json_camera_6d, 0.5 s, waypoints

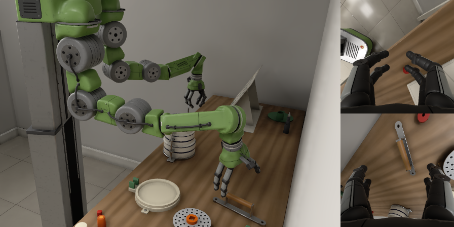R 223 216 1046, 21 79 57, -83 45 -32, 126, tips 18 -74 147, 18 74 147, -18 74 147, -18 -74 147. L 140 -53 1789, -3 92 40, 90 -15 41, 37, tips 19 27 146, 18 -26 146, -18 -26 146, -18 26 147. Base. Camera 724, 3 -92 -39
{"right": {"position": [0.223, 0.216, 1.046], "rotation": [0.510, 0.407, -0.758, -0.834, 0.450, -0.319], "gripper": 0.126, "thumb": [0.018, -0.074, 0.147], "index": [0.018, 0.074, 0.147], "middle": [-0.018, 0.074, 0.147], "ring": [-0.018, -0.074, 0.147]}, "left": {"position": [0.140, -0.053, 1.789], "rotation": [-0.431, -0.370, 0.823, 0.902, -0.146, 0.407], "gripper": 0.037, "thumb": [0.019, 0.027, 0.146], "index": [0.018, -0.026, 0.146], "middle": [-0.018, -0.026, 0.146], "ring": [-0.018, 0.026, 0.147]}, "base": [0.000, 0.000, 0.000]}

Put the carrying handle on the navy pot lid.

{"right": {"position": [0.220, 0.213, 1.047], "rotation": [0.510, 0.405, -0.759, -0.833, 0.451, -0.320], "gripper": 0.126, "thumb": [0.018, -0.074, 0.147], "index": [0.018, 0.074, 0.147], "middle": [-0.018, 0.074, 0.147], "ring": [-0.018, -0.074, 0.147]}, "left": {"position": [0.137, -0.054, 1.790], "rotation": [-0.432, -0.364, 0.825, 0.902, -0.153, 0.405], "gripper": 0.037, "thumb": [0.019, 0.026, 0.146], "index": [0.018, -0.026, 0.147], "middle": [-0.018, -0.026, 0.146], "ring": [-0.018, 0.026, 0.146]}, "base": [0.020, -0.013, 0.000]}
